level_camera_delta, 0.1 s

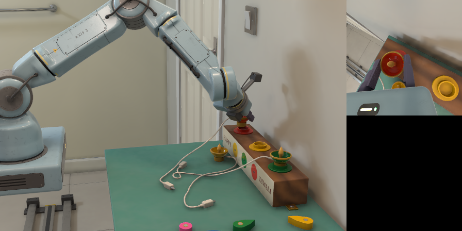R 216 413 1265, 49 66 57, 76 0 -65, 49. Camera 533, 0 31 95, 100 1 0

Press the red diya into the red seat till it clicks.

R501500501500500500488
